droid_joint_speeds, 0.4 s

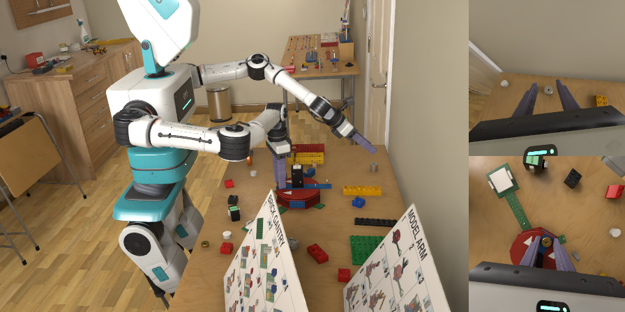R joints 83 11 -92 88 -97 86 -126, 440 7 869, 0 0 -100, -39 92 0, 35. L joints 96 16 -125 60 -117 46 83, 760 209 903, 68 19 -71, 26 -96 0, 49. Torso joints 363. Base. Camera 588 -1322 1607, -20 88 -42, 98 17 -10

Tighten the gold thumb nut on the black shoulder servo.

[0.02, -0.01, -0.03, -0.01, 0.03, -0.02, -0.87, 0.99, 0.00, 0.00, 0.00, 0.00, 0.00, 0.00, 0.00, 0.61, 0.000, 0.000, 0.000, 0.000]
